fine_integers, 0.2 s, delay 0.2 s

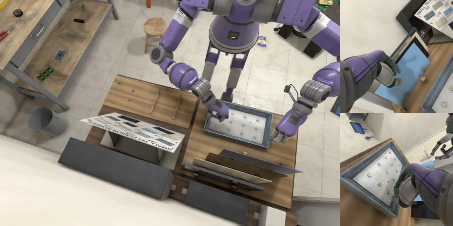R 454 35 919, 33 5 -94, -2 100 4, 2, tips 17 34 106, 18 57 108, 7 45 63, -10 43 56. L 523 264 1062, 34 1 -94, -86 41 -30, 15, tips 15 -32 125, 23 -62 125, 6 -61 125, -10 -40 66. Camera 836 -28 1853, -34 -18 -92, -31 95 -7
45402,3548,91916,-124,28054,666,157,1729,3439,10571,1845,5696,10769,674,4497,6291,-990,4252,5572,52348,26368,106213,-15355,23807,-2545,1453,1491,-3203,12458,2348,-6164,12490,618,-6148,12525,-1001,-4025,6641

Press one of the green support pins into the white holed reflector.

45382,7908,88694,-305,28340,725,0,1809,3982,10260,2001,4958,10377,676,4501,6287,-988,4237,5590,52352,26368,106200,-15350,23811,-2562,1379,1507,-3219,12456,2346,-6171,12489,635,-6055,12470,-1000,-4025,6652
